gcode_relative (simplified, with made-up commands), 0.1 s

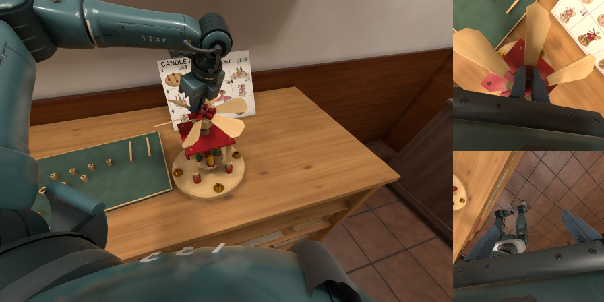R 386 -286 535, 0 0 -100, 0 -100 0, 110. L 490 289 261, 11 38 -92, 96 -27 0, 11. Base. Head 23 46. Camera 103 31 553, 64 27 -72, 39 -92 0

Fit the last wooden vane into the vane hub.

T2 G91 G1 X-0.6 Y-1.6 Z0.9 A1.3 B-0.5 C0.0 S6.0
